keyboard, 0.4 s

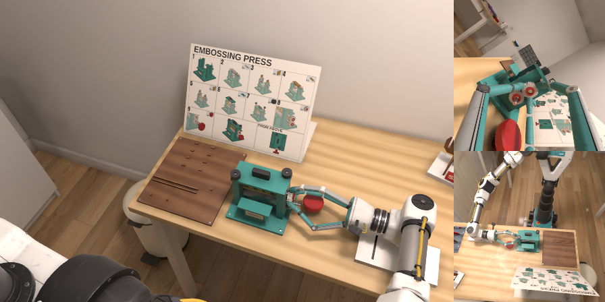R 96 850 574, -92 0 39, 34 -50 80, 27, tips 0 -18 197, 17 11 198, -17 11 199. Base. Camera 936, -7 75 66, 100 9 0

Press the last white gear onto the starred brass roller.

> a6 w3 z23
